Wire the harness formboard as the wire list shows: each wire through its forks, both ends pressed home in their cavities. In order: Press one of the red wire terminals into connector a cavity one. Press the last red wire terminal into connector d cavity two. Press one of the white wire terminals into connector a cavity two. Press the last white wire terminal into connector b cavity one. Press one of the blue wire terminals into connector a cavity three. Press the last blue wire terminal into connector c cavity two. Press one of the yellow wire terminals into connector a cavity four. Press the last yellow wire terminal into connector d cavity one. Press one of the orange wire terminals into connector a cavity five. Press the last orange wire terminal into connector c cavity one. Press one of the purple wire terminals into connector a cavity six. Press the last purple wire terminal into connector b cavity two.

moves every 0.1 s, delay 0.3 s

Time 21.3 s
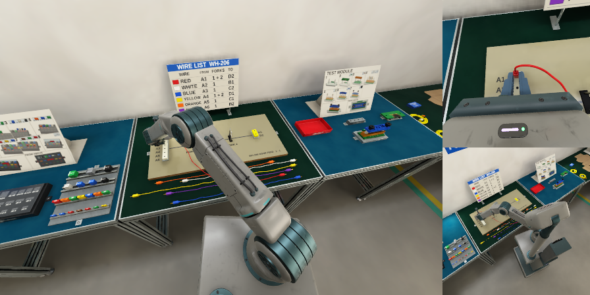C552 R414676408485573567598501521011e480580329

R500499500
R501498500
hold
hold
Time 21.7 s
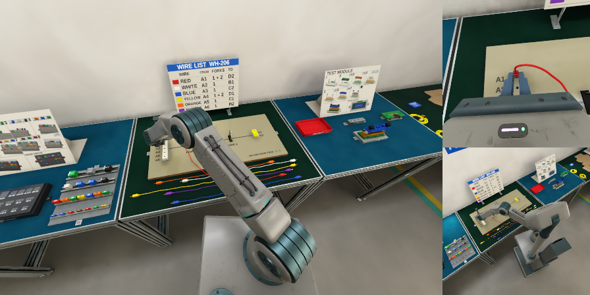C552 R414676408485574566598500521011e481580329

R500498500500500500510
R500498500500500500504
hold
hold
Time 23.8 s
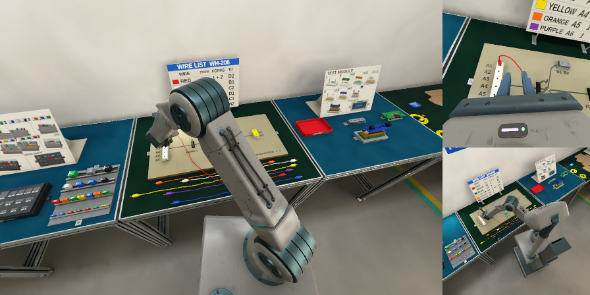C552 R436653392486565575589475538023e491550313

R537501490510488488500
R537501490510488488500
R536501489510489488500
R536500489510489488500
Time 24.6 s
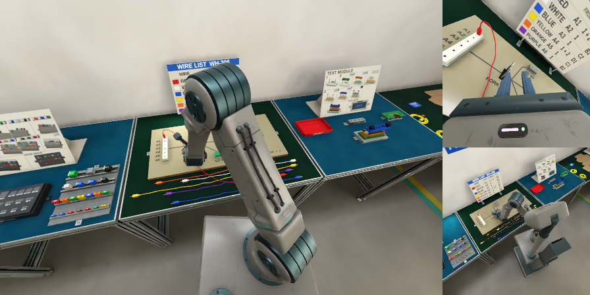C552 R464653384478549585561439551023e499544311

R539504487492498485500
R540505487489499484500
R540505487489499484500
R540505487489499484500
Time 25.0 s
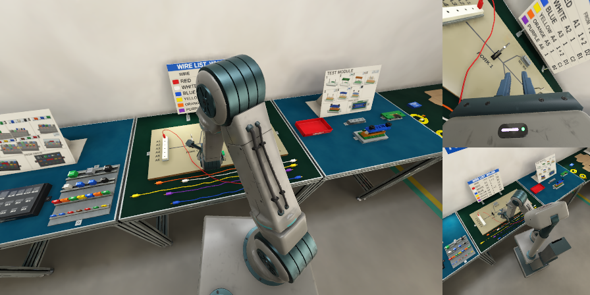C552 R480655379479553582543429557023e505540310

R540506487488499484500
R540508487488499484500
R540510487488499484500
R539511487489500483500e493500496
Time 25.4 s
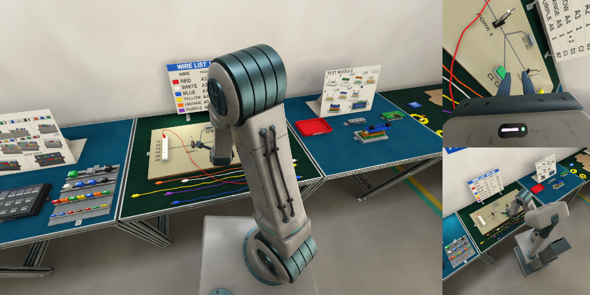C552 R496657374492568573525431568023e510535305

R539512486489500483500e487503498
R540513486489499484500e481507499
R540513487488499484500e474511500
R540513487488499483500
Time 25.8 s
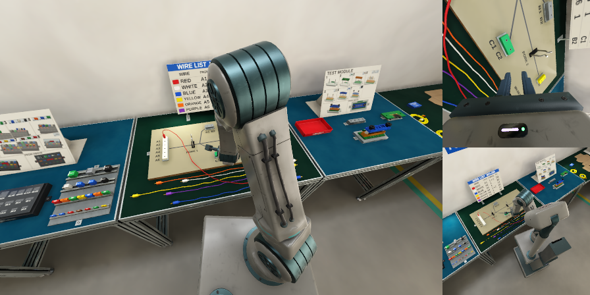C552 R515662368511580559507440580023e509533301

R539512487489499483500
R539511486489500484500
R539511486489500484500
R540510487489499484500
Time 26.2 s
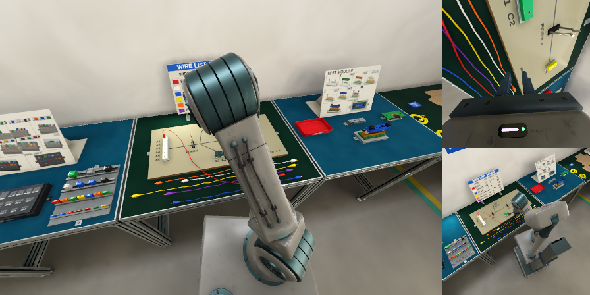C552 R529667364526584547495452588023e501537301

R540510487489499483500
R540510487489499483500
R539511487489499483500
R538510487489500484500
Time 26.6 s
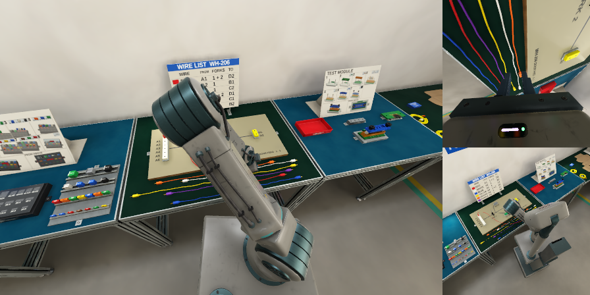C552 R545671358545582535484469594023e487547304

R537509487489500485500
R531507489491499487500
R525506492493499490500
R515503495496500494500
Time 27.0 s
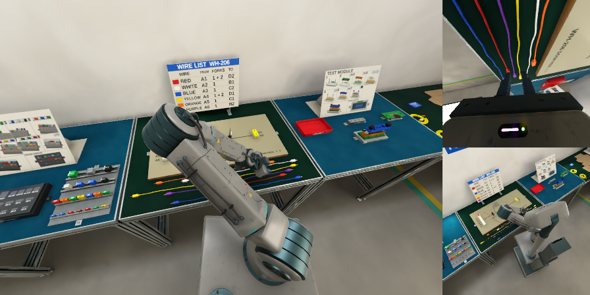C552 R563676352565573522478490597023e472570312

R506501498
hold
hold
hold
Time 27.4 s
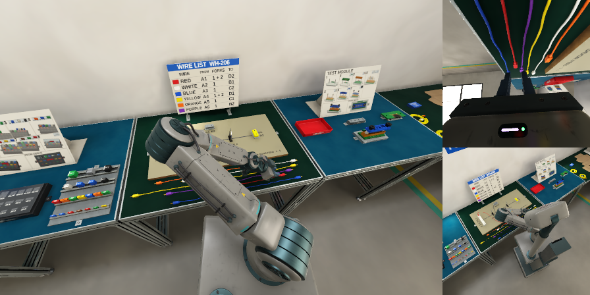C552 R570677350572567518477499597023e469579315

R513511501500503500496
R525521503500505500500
R529524504
R522520504
R514517501
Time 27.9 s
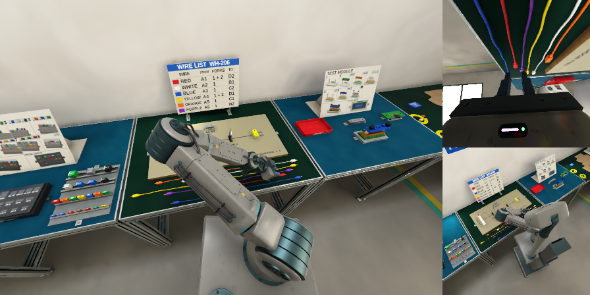C552 R573680351572567516479499598019e473582322

R509515502e514507516
R504509501e507503508
R502502500
hold
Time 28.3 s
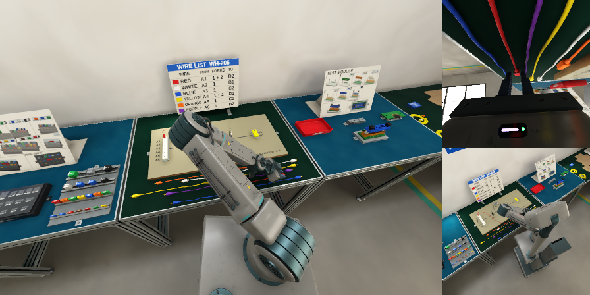C552 R581688352573567514481499598019e479586330

R500500500
hold
hold
R501499500
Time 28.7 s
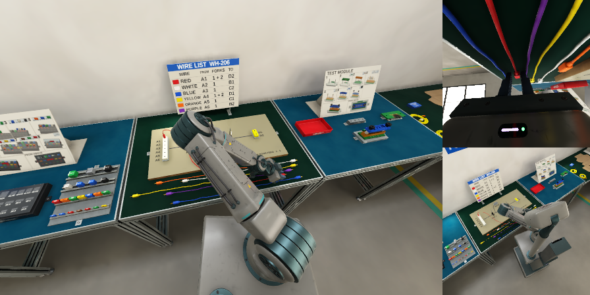C552 R581688352572567514481499598019e479586331

R502498500500501499496
hold
R500499501
hold
R500500501500500500496
